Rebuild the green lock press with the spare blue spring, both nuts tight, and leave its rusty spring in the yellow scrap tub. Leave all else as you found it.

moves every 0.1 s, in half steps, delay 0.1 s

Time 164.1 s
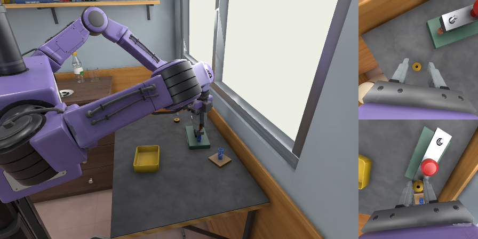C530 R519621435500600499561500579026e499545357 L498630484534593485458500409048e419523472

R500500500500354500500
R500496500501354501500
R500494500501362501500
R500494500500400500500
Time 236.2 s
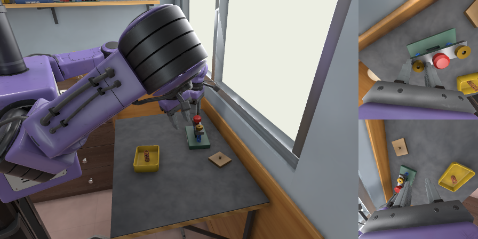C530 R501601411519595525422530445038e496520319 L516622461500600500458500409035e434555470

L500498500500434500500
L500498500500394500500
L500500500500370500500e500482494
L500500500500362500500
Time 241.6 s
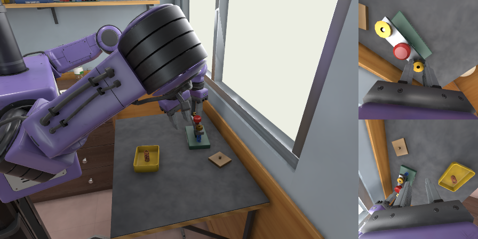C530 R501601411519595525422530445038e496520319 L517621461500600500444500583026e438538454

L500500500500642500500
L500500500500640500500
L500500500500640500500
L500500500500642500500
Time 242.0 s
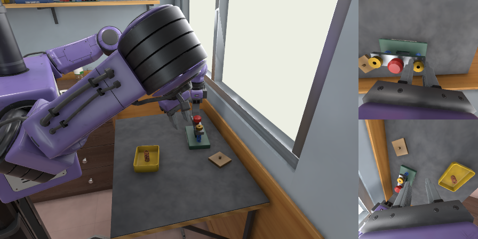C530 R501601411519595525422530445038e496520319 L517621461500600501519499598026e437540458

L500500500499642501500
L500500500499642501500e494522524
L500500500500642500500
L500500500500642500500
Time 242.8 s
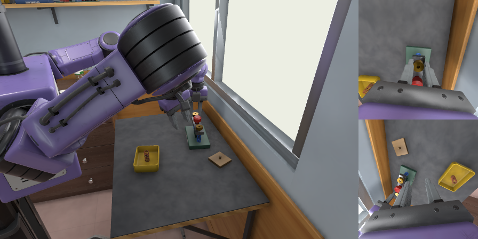C530 R501601411519595525422530445038e496520319 L517621461500600500600500490026e435545464

L500500500500642500500
L500500500500642500500
L500500500500642500500
L500500500500642500500
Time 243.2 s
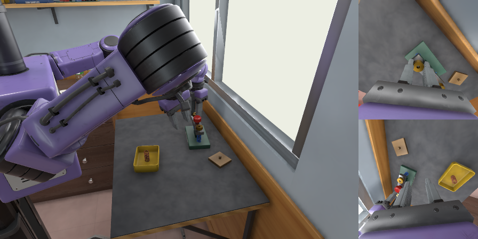C530 R501601411519595525422530445038e496520319 L517621461500600500564500423026e435549467

L500500500500642500500e496524511
L500500500500642500500
L500500500500634500500
L500500500500598500500
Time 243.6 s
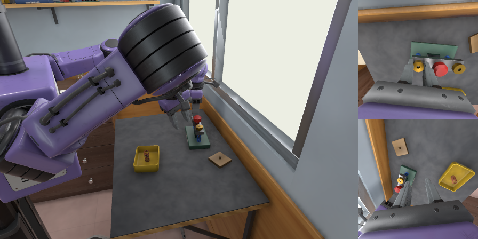C530 R501601411519595525422530445038e496520319 L517621461500600500481500402026e434553469

hold
hold
hold
hold
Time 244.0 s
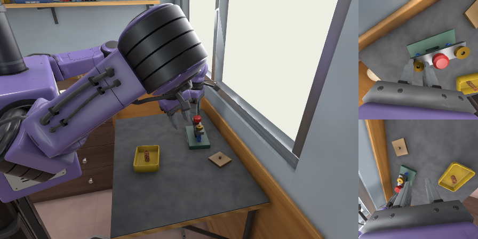C530 R501601411519595525422530445038e496520319 L517621461500600500459500409026e434554469

hold
L500500500500500500510
L500500500500500500509
hold
hold
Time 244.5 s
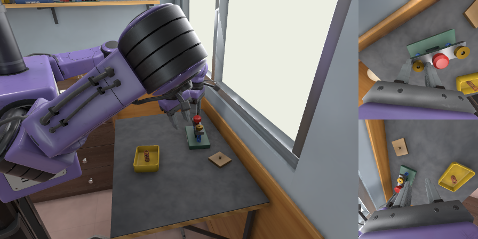C530 R501601411519595525422530445038e496520319 L517621461500600500458500409035e434554469

L500500500500478500500
L500500500500436500500e503496497
L500500500500396500500
L500500500500370500500
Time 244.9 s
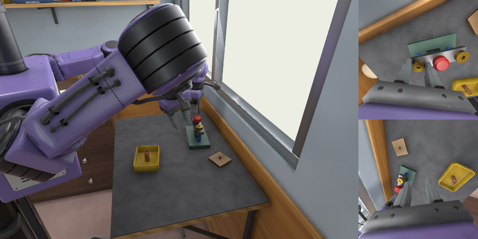C530 R501601411519595525422530445038e496520319 L517621461500600500483500401035e434553469

L500498500501362501500
L500498500500358500500e502478490
L499498499500358500500
L500500500500358500500
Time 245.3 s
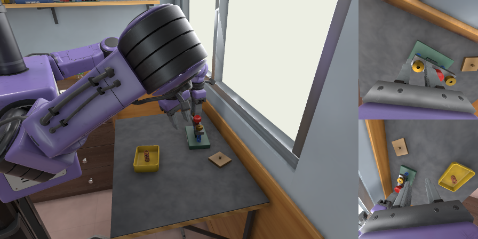C530 R501601411519595525422530445038e496520319 L517621461500600500549500413035e435550467

L499500501500358500500
L500500500500358500500e505482488
L500500500500358500500
L500498500500360500500
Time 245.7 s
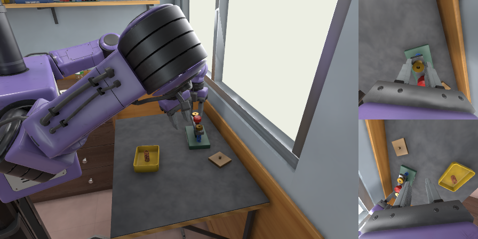C530 R501601411519595525422530445038e496520319 L517621461500600500596500473035e435547466

L500500500500360500500
L500498500500358500500
L499500499500358500500e507482481
L500498500500358500500
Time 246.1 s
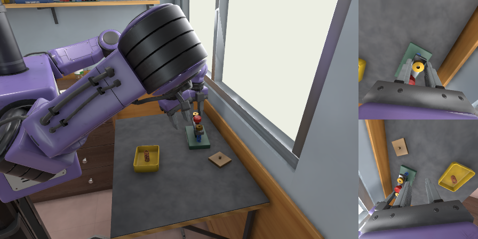C530 R501601411519595525422530445038e496520319 L517621461500600500587500549035e436544463

L500500500499358501500
L499500501499358501500
L500500500500358500500
L500500500500358500500e504486480
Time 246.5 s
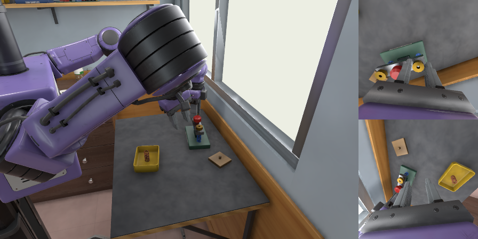C530 R501601411519595525422530445038e496520319 L517621461500600500527500596035e437541459

L500498500500360500500
L500498500500360500500
L500500500500360500500
L500498500500358500500
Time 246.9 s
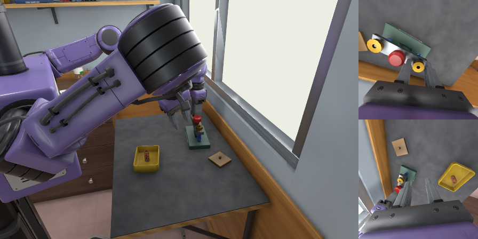C530 R501601411519595525422530445038e496520319 L517621461500600500451500587035e438539456

L500500500500358500500
L500500500500358500500
L499500501500358500500e506494479
L500498500500358500500
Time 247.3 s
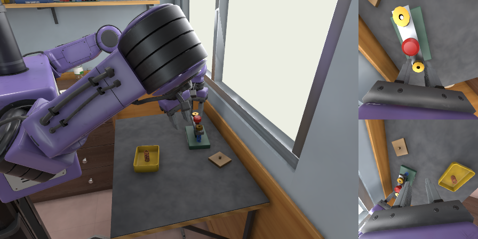C530 R501601411519595525422530445038e496520319 L517621461500600500404500527035e439537451

L499498501500358500500
L500500500500358500500
L500500500500358500500
L500500500500360500500
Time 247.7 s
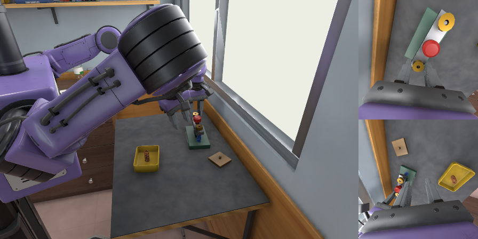C530 R501601411519595525422530445038e496520319 L517621461500600500418500443035e440536446

L500498500500382500500
L500498500500424500500
hold
hold
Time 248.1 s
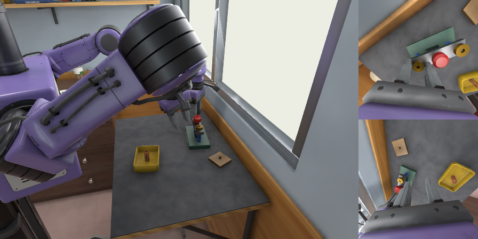C530 R501601411519595525422530445038e496520319 L517621461500600500456500410035e440536444

L500500500500498500480
hold
hold
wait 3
L500500500500544500500
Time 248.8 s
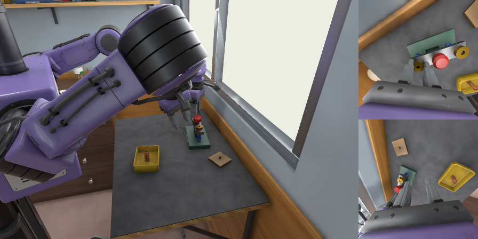C530 R501601411519595525422530445038e496520319 L517621461500600500458500409026e440536444

L500500500500588500500
L500502500500624500500
L500502500500636500500
L500500500500640500500e492504531
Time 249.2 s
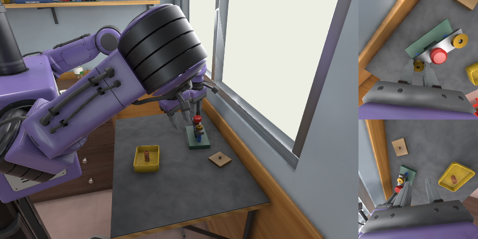C530 R501601411519595525422530445038e496520319 L517621461500600500429500430026e440536445

L500500500500640500500
L500500500500642500500
L500500500500642500500
L500500500500642500500
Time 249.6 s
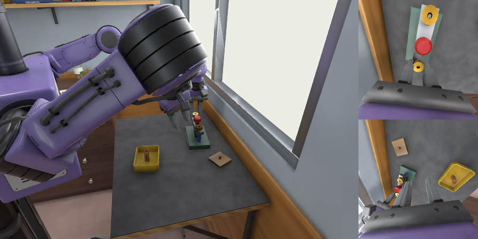C530 R501601411519595525422530445038e496520319 L517621461500600500400500500026e439537450

L500502500500642500500
L500502500500642500500
L500502500500642500500
L500500500500642500500e492514531
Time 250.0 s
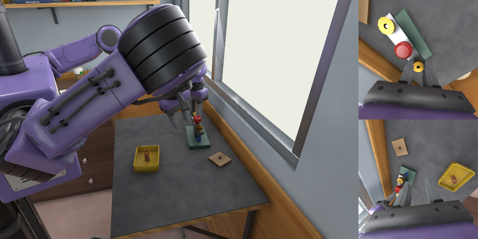C530 R501601411519595525422530445038e496520319 L517621461500600500429500571026e438538454

L500500500500640500500
L500500500500640500500
L500500500500640500500
L500500500500642500500
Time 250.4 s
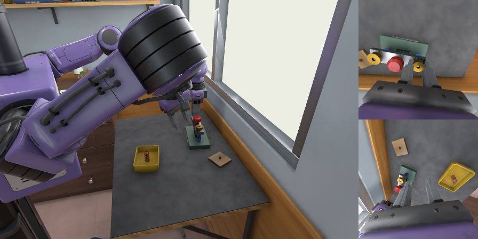C530 R501601411519595525422530445038e496520319 L517621461500600500500500600026e437540458

L500500500500642500500
L500502500500642500500
L500502500500642500500e494524524
L500502500500642500500
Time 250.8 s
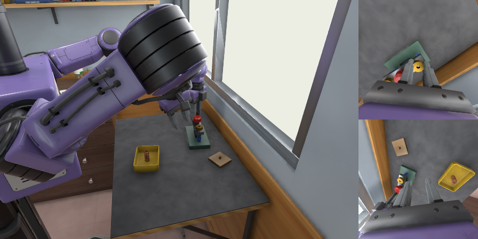C530 R501601411519595525422530445038e496520319 L517621461500600500577500564026e436543462

L500502500500642500500
L500500500500642500500
L500500500500642500500
L500500500500642500500
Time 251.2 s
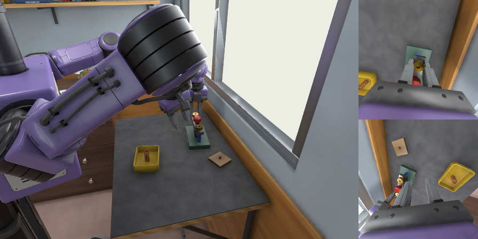C530 R501601411519595525422530445038e496520319 L517621461500600500600500490026e435546465

L500500500500642500500e496528517
L500500500500642500500
L500500500500640500500
L500500500500640500500
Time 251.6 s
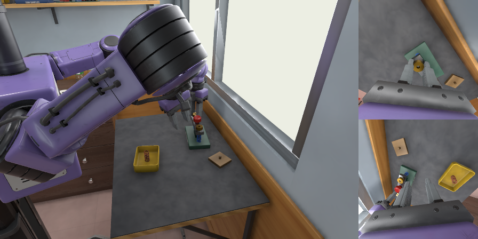C530 R501601411519595525422530445038e496520319 L517621461500600500571500429026e435549467

L500502500500642500500
L500500500500642500500
L500500500500634500500e497522508
L500500500500598500500
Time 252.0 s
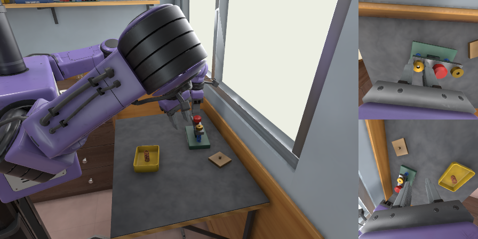C530 R501601411519595525422530445038e496520319 L517621461500600500500500400026e434552468

L500500500500556500500
hold
hold
hold
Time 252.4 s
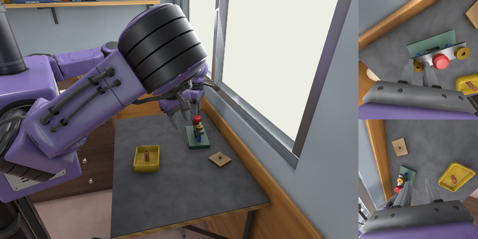C530 R501601411519595525422530445038e496520319 L517621461500600500459500409026e434555469

hold
L500500500500500500510
L500500500500500500509
hold
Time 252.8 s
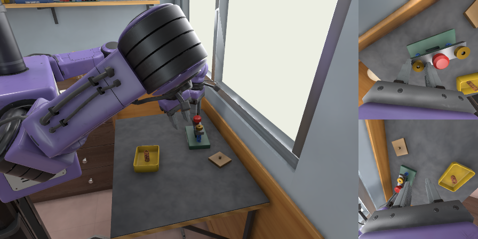C530 R501601411519595525422530445038e496520319 L517621461500600500458500409036e434555469

hold
L500500500500476500500
L500500500500434500500
L500500500500394500500
L500500500500372500500e500482494
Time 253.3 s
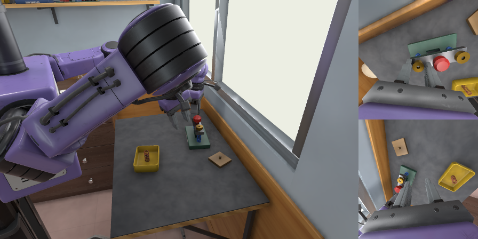C530 R501601411519595525422530445038e496520319 L517621461500600500476500403035e434554469

L499500499500362500500
L499498499500360500500
L500500500500358500500
L500500500500358500500e504480489
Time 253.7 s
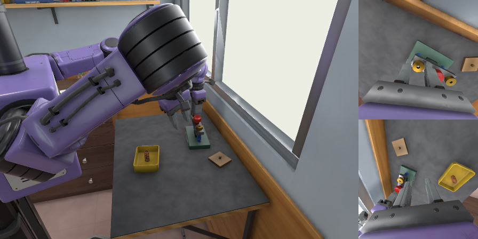C530 R501601411519595525422530445038e496520319 L517622461500600500549500413035e434551468

L499500501501358501500
L500498500501358501500
L500498500500360500500
L500498500500358500500e504482486
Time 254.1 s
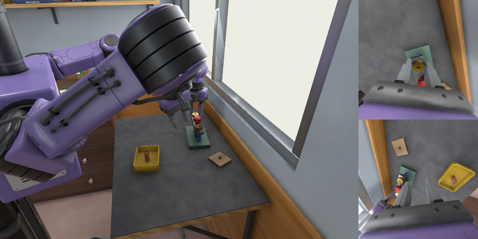C530 R501601411519595525422530445038e496520319 L517622461500600500596500473035e435547466

L499500501500358500500
L500500500500358500500
L500500500500358500500
L500500500500360500500
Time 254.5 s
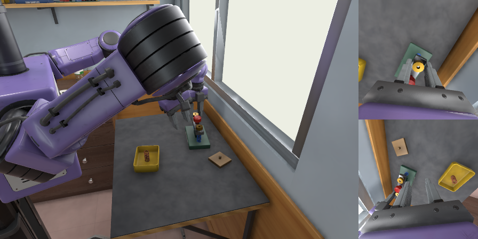C530 R501601411519595525422530445038e496520319 L517622461500600500587500549035e436544463

L500498500500360500500
L500500500500358500500e505486482
L500498500500358500500
L500500500500358500500
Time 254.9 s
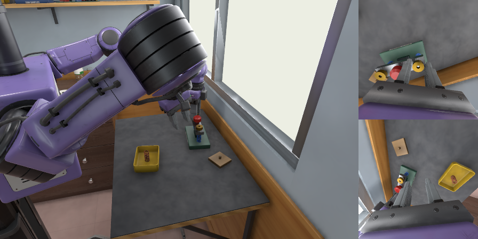C530 R501601411519595525422530445038e496520319 L517622461500600500517500598035e437541459

L500500500500358500500
L500500500500358500500
L499500499500358500500
L499498501500360500500
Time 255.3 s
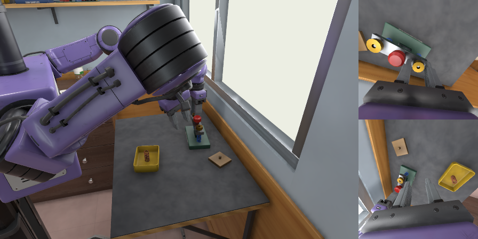C530 R501601411519595525422530445038e496520319 L517622461500600500451500587035e438539456

L499498501500382500500
L500500500500424500500
hold
hold
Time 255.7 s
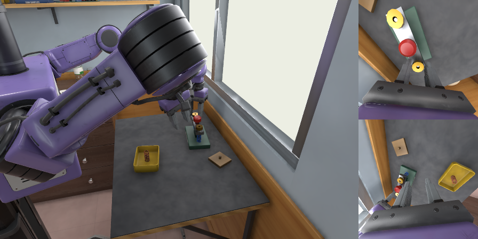C530 R501601411519595525422530445038e496520319 L517622461500600500410500544035e439537452

L500500500500498500480
hold
hold
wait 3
L500500500500544500500e495504515
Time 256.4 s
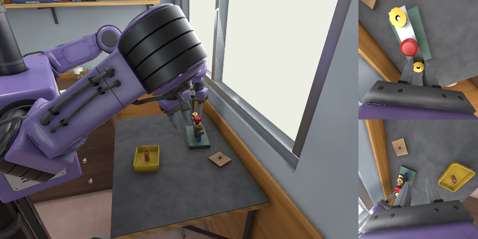C530 R501601411519595525422530445038e496520319 L517622461500600500409500542026e439537451

L500500500500588500500
L500500500500624500500
L500500500500636500500
L500500500500640500500
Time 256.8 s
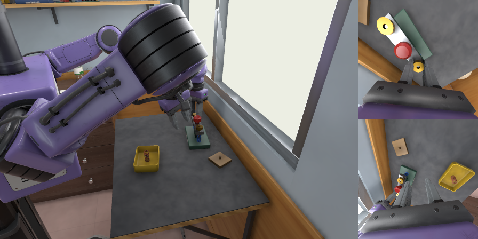C530 R501601411519595525422530445038e496520319 L517622461500600500430500571026e438538454

L500500500500640500500
L500500500499642501500
L500500500500642500500e493518528
L500500500500642500500
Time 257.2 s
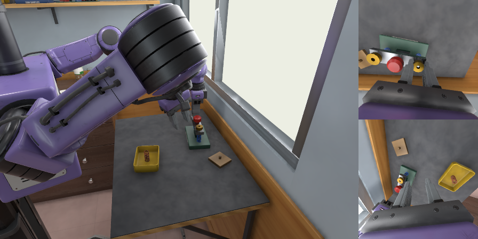C530 R501601411519595525422530445038e496520319 L517622461500600500500500600026e437540458

L500500500500640500500
L500500500500640500500
L500500500500642500500
L500500500500642500500
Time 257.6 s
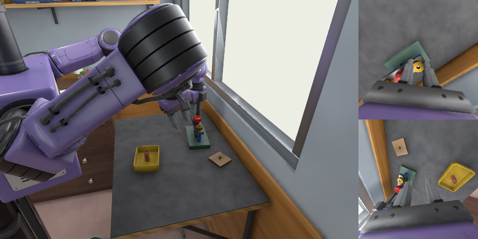C530 R501601411519595525422530445038e496520319 L517622461500600500577500564026e436543462

L500500500500642500500e493526522
L500500500500642500500
L500500500500642500500
L500500500500642500500
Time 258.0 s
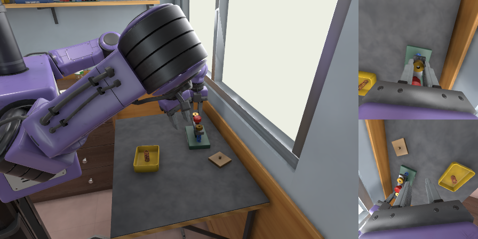C530 R501601411519595525422530445038e496520319 L517622461500600500600500500026e435546465

L500500500500642500500
L500500500500640500500
L500500500500642500500
L500500500500642500500e496524511
